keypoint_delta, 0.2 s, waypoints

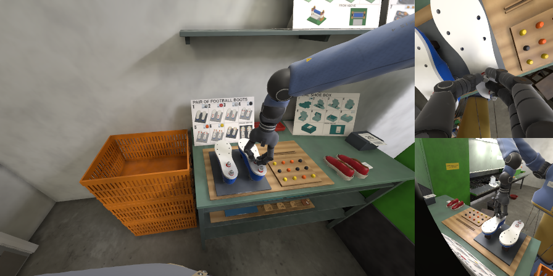R 229 491 439, 0 100 0, 94 0 -33, 4, tips 0 -14 177, 15 12 178, -15 14 177. Base. Camera 638, 0 64 77, 100 0 0

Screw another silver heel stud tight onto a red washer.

R502500501514500509485499489t500513495i500492497m500492497 B500499500
